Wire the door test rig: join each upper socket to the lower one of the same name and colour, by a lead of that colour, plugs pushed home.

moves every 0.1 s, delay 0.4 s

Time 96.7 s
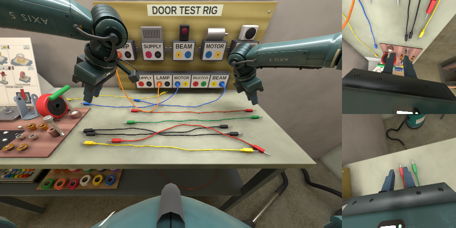C541 R589573354557582501501500400024e597511292 L437550328443582508486500401024e408492281 E500540

hold
hold
hold
hold
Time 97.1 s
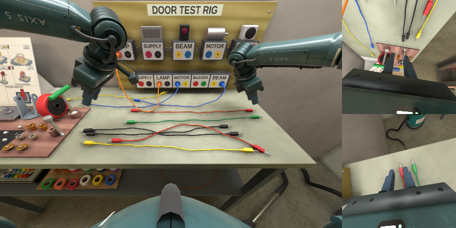C541 R588572354557582501501500400024e597510292 L437551325443582506491500400024e408491280 E500540

hold
R500499498
R500498497
R500498498
R499499499
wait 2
R500507500
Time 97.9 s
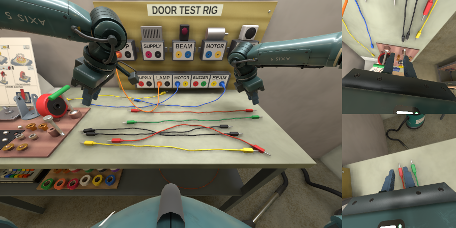C541 R589572353557582501501500400024e597510291 L437551325443582506491500400024e408491280 E500540

R500515500500501500500
R500520500
R500521500
R500519500
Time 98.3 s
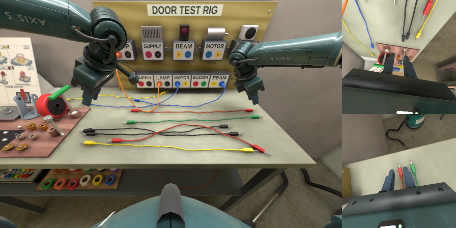C541 R588572353557582501501500400024e597510291 L437551325443582506491500400024e408491280 E500540

R500515500
R500510500
R500507500
hold
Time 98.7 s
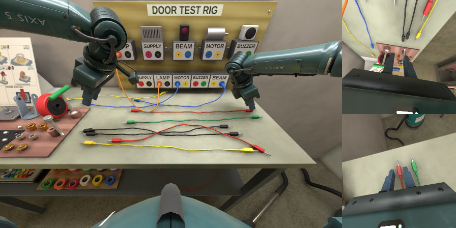C541 R588581353557582500500500400024e597513293 L437551325443582506491500400024e408491280 E500540

R500501500
R500500500500501500476
hold
R500500500500500500500
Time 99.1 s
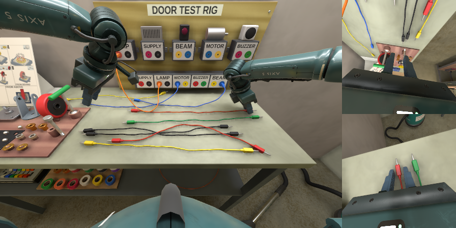C541 R588585353557582500501500400024e597515294 L437551325443582506491500400024e408491280 E500540

hold
hold
hold
R498489500500498500500 L505502503
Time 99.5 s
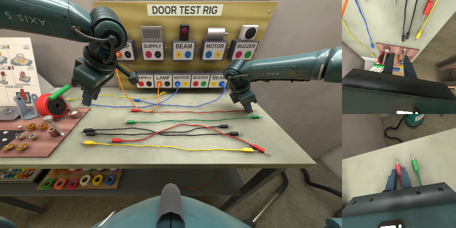C541 R588585353557582500500500400012e597516294 L437551325443582506491500400024e408491280 E500540

R496478500500495500500e500486494 L511504507
R496471501500490500500 L518505511500501500500
R497470502500484500500 L523507514500502500500
R497470503500481500500 L528509517
R497471503500481500500 L530510519500502500500
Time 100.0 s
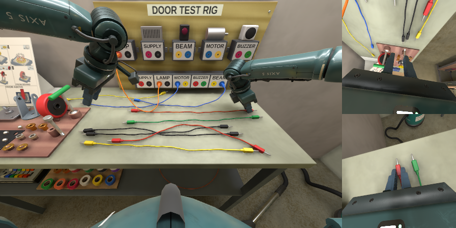C541 R588583353557582500501500400011e598515294 L438551326443582506491500400024e408491280 E500540

R497470503500481500500 L531510519
R497470503500481500500 L530510519500502500500
R498470504500481500500 L530510519
R497471504500481500500 L530510519501502500500
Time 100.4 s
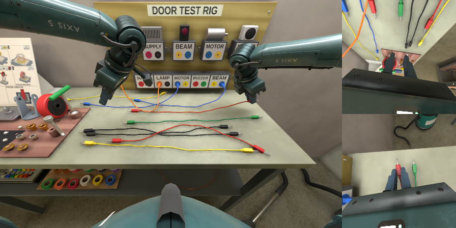C541 R586571354556582513523500403011e600508288 L447554331443582506489500401024e418493287 E500540

R497471504500482500500 L530510519
R497471504500482500500 L529510518500502499500e532511509
R497470504500481500500e507494486 L525512515
R497470504500481500500e506494487 L521513512
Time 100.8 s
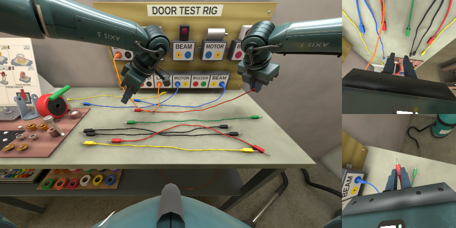C541 R585559355551582527546500411011e605504281 L459558339443582507487499401024e431497295 E500540

R496471506500481500500 L514514509501501500500
R495473508500481500500 L507514505
R493474512500480500500 L502512502500501500500
R492477515500481500500 L501508501
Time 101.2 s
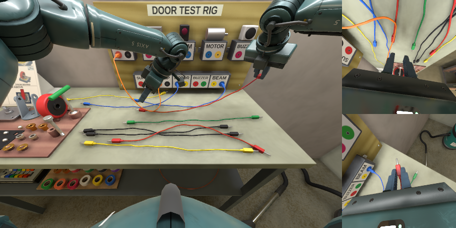C541 R584544357540582541572500431011e609502275 L473563347444582509484499401024e445502299 E500540

R490488521500481500500 L500504500
R489499525500481500500 L500501500
R491507527500481500500
R493510527501481500500
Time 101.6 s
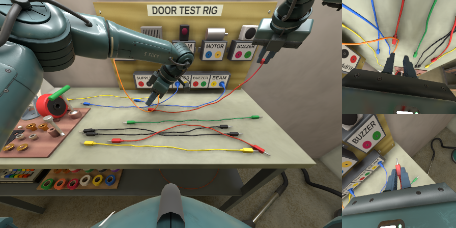C541 R581532361526582551589500455011e610501272 L477569350443582510483500401024e449507302 E500540

R496511524501484500500 L500500500
R498510519501489500500
R499508514501494500500
R500506509500497500500
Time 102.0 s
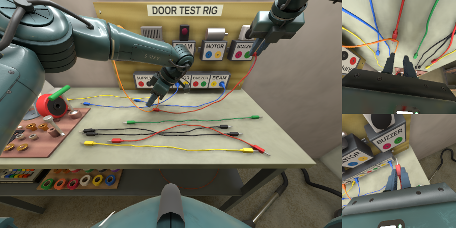C541 R577530371510582556598500482011e608503277 L478570350444582510483500401024e449507302 E500540

R500503504
hold
R500500500
hold
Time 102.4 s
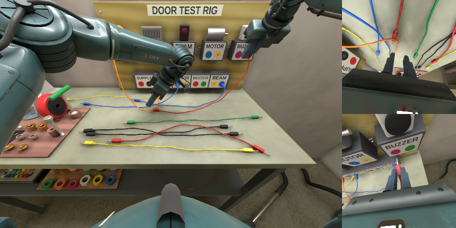C541 R576534380500582558600501499011e607507282 L478570350444582510483500402024e449507302 E500540

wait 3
R501500504
R501501508500499500500
R501501508
R500500507
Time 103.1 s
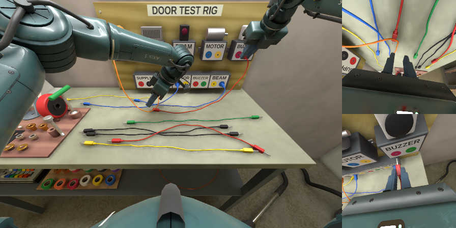C541 R576535381500582558600501500011e606508282 L477570350444582510483500401024e449507302 E500540

R500499509
R500500510e491497506
R500500508
hold
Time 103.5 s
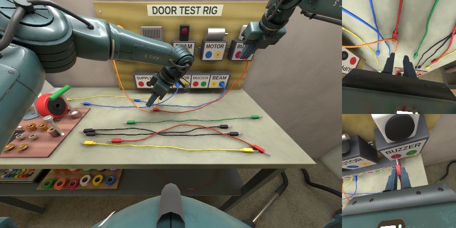C541 R577536383499582557600501501011e605508284 L478570350444582510483500401024e449507302 E500540

hold
hold
R500501507502500500500 L505507504502500500500
R500502511503500500500 L510513508504500499500
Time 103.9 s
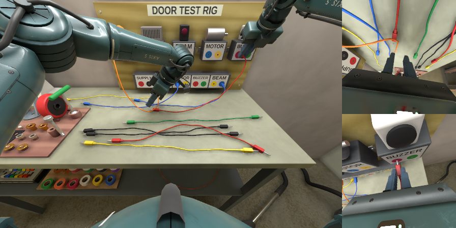C541 R576536386499583556600500501011e602507287 L478570350444582510483500401024e449507302 E500540

R500503513505500500500 L511518510505500499500
R500503512506499500500 L510520509506500499500
R500503513506500500500 L508520508505500499500
R501503513504500500500 L504518506503500499500
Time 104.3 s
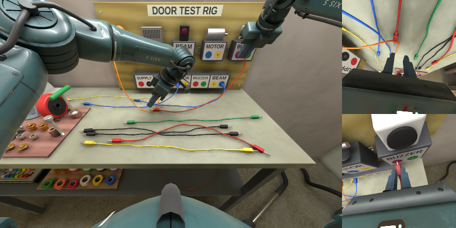C541 R576536388499582557600500501011e602508287 L479572351444582512483502402024e450508302 E500540

R501502513499500500500 L501514504
R500501512495500500500 L500512501
R500502512497500500500 L500512500498500500497
R500503513
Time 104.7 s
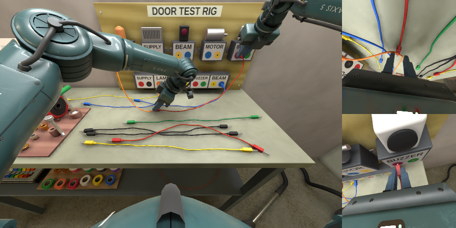C541 R576536389499580561600500501011e602508288 L483579355445581518483510402024e454512304 E500540

R500504514505500500500
R500505515508500500500
L500504501498500500478
R501504515505499500500
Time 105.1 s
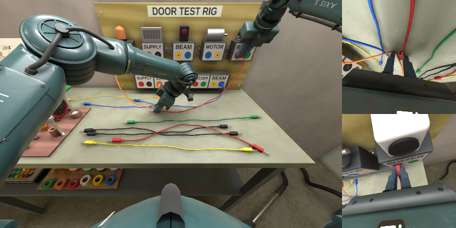C541 R576536390499584555600500501011e598508291 L483582355445581519483512402023e454514305 E500540

hold
hold
R500504515
hold
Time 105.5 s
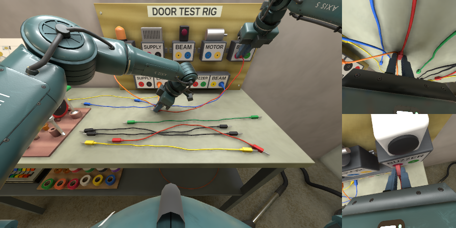C541 R576536390499582557600500501011e599509290 L483582356445581520483512402012e455514305 E500540

hold
hold
L500505499498501500510
L500505499498501500507
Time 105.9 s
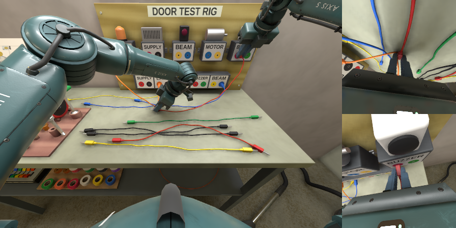C541 R576536390499582557600500501011e599509290 L483582356445581520483512402011e455514305 E500540

hold
L500503501
L501502501
L502499500
L503499500
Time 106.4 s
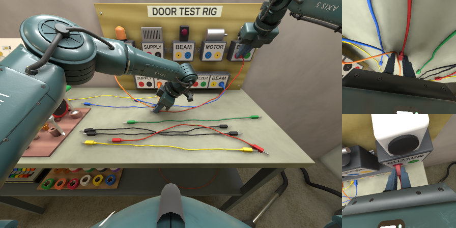C540 R576536390499582557600500501011e599509290 L483582356445581520483512402019e454514305 E500540

L503503501
L503506502
hold
L500504501
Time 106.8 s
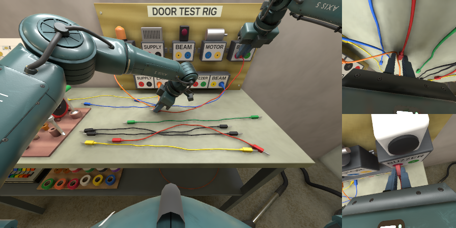C541 R576536390499582557600500501011e599509290 L483581355445581520483512402019e455514305 E500540

L500504501498500500481
hold
hold
hold
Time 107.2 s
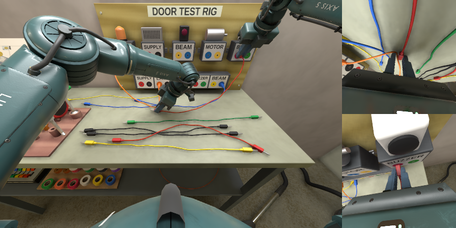C541 R576536390499582557600500501011e599509290 L484582355445581520483512402019e455514305 E500540

hold
hold
hold
hold
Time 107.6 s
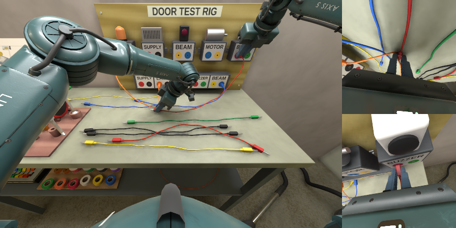C541 R576536390499582557600500501011e599509290 L484582355445581519483512402012e456514305 E500540

hold
L500504500498500500510
L500504500498500499507
hold
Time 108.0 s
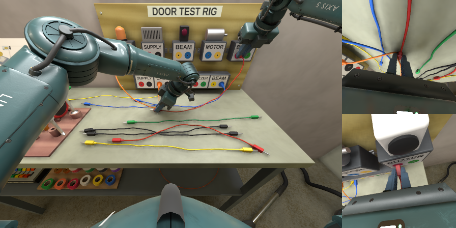C541 R576536390499582557600500501011e599509290 L484582355445581519483512402012e456514305 E500540

hold
L500501503
L501499503
L502500503
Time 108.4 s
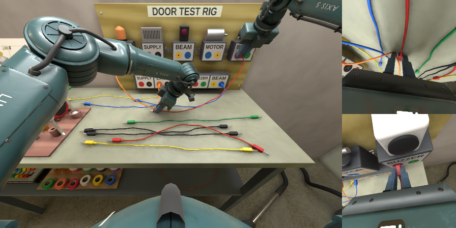C540 R576536390499582557600500501011e599509290 L484582355445581519483511402019e455514305 E500540

L502504502
L502506502
hold
hold
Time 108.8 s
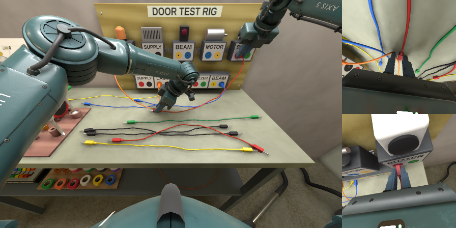C540 R576536390499582557600500501011e599509290 L484581355445582518483511402019e455514305 E500540

L500502503500500500481
hold
hold
hold
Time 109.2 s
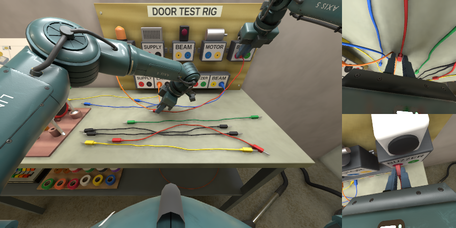C540 R576536390499582557600500501011e599509290 L485582355445582518483511402019e456515305 E500540

hold
hold
hold
hold
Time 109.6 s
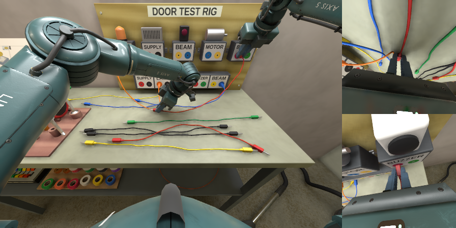C540 R576536390499582557600500501011e599509290 L485582355445582519483511402011e456515305 E500540

L499504504
L499506505
hold
hold
R500502507502500500500 L502495503500502500500
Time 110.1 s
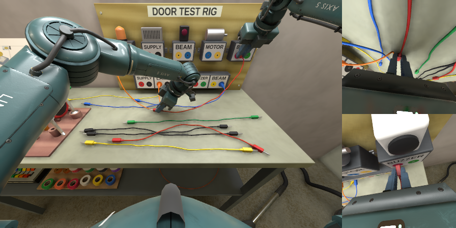C540 R576536390499582557600500501011e599509290 L485582355445582519483511402011e456515305 E500540

R500500501500500500513 L505484503501505500500
R500500500 L510477503503511499500
L515477504504516499500
L518479506505518498500
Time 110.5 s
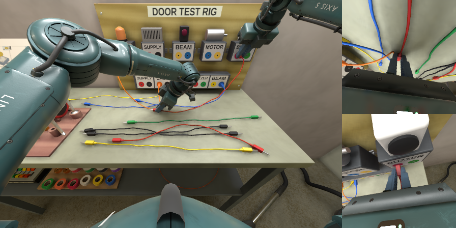C540 R576536390499582557600500501011e599509290 L485582355445582518483511402011e456515305 E500540

R501499498 L520482508505518497500
R501492492 L521484509505518497500
R501486484500502500500 L523486510505519497500
R505493474500508500500 L524488510505519497500
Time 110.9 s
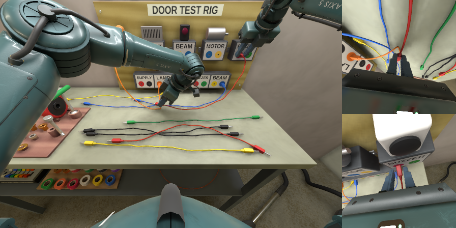C541 R576536389499582557600500501024e600508288 L488575355448581527472514405011e455508302 E500540

R509507467500514500500 L524490511505519496500
R511518467500517500500 L525492511504519496500e497496498
R511523469499519500503 L525494511504518496500
R511525471499520500500e511498485 L526497512504518495500
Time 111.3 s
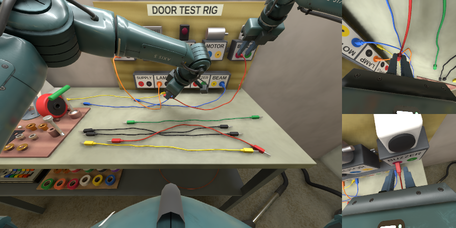C541 R577532386500582558600500500024e602507286 L499566359463580548445523420011e453504300 E500540

R511526472500520500500 L525499512503518495500
R510526472500519500500 L525500511503519495500
R510526473499519500500 L526502512503519494500
R511526473499520500500 L525504513502518494500
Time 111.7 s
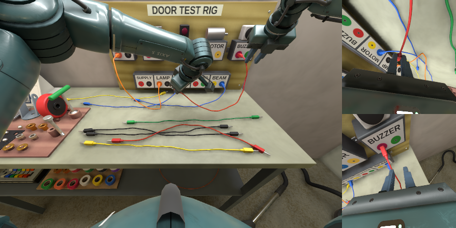C541 R581538372513582556597500476027e611506277 L509562364483578561426531440011e452502299 E500540

R510527473500520500500 L523505515502518494500
R510528472500520500500e507512499 L521506516502519494500
R509528473499519500500e507514501 L519508518501518494500
R508528478499518500500 L514509519500515495500
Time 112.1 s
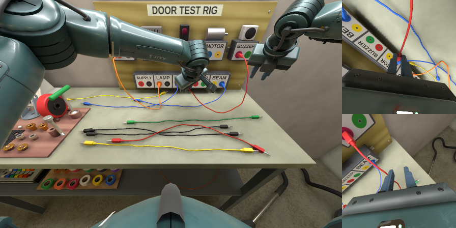C541 R585550359529582550586500449027e615507272 L521562369507575566415539464011e450506301 E500540

R507527483500516500500 L510509518500512497500
R504522490500511500500 L505507514501507498500
R501515497500506500500 L503505509
R500508499 L501503504
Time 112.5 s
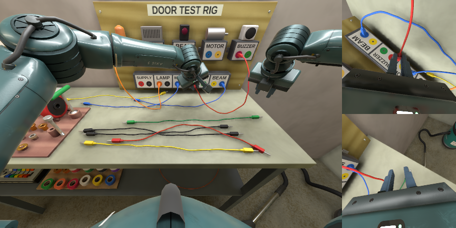C541 R590562347542582539568500426027e618512271 L530565376531572562412547489011e448515305 E500540

hold
R500500500
hold
hold
